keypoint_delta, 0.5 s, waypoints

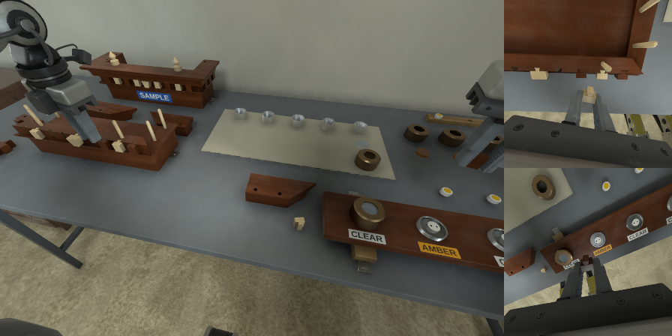R 322 211 221, 0 100 1, 90 0 -43, 19. L -357 287 379, 0 100 0, 92 0 -40, 19. Base. Head 12 46. Camera 1227, 0 72 69, 100 0 0

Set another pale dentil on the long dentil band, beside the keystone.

R498498499517500493482499507 L395509542484500510516500489 B500500500
